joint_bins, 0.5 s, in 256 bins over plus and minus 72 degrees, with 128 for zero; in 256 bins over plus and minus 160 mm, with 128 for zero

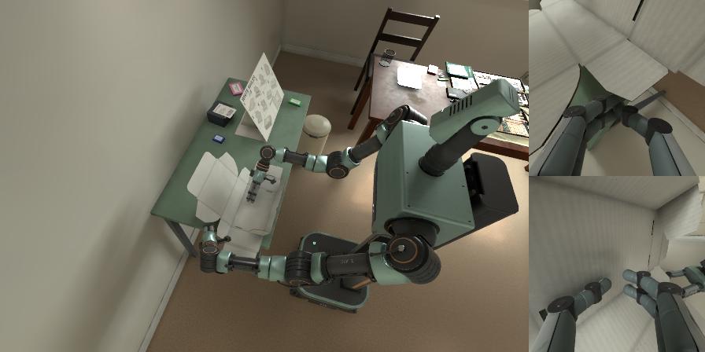R joints 22 -4 70 42 -84 -88, 563 -37 827, 11 72 -69, -1 69 72, 15, tips 0 -16 144, 12 16 147, -12 16 147. L joints 41 8 41 50 -69 -79, 689 173 834, 34 -62 -71, -34 62 -71, 0, tips 0 4 145, 12 -4 146, -12 -5 146. Torso joints 741. Base. Camera 409 497 1906, 10 -53 -84, -96 -26 5

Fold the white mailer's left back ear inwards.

128 128 128 128 128 128 74 128 128 128 128 128 128 128 128 128 101 132 175 129 114 143 1 128 128 128 128 128 128 128 128 128 128 128 128 128
